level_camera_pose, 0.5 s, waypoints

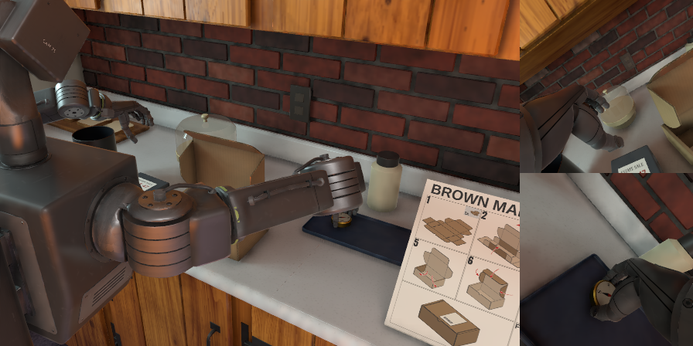R 212 672 1037, 0 100 0, 40 0 92, 45, tips 14 12 105, 19 68 105, 3 71 105, -11 66 102, -24 65 92. L -306 444 1100, 36 91 22, -44 37 -82, 54, tips 12 -6 105, 18 -72 106, 3 -73 106, -10 -73 102, -23 -75 91. Base. Camera 1589, 0 46 89, 100 0 0
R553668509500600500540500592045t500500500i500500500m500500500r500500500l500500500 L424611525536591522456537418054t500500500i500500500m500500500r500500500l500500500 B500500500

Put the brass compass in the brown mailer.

R553663509500600500540500592030t501530492i499483497m501489498r501494499l500499500
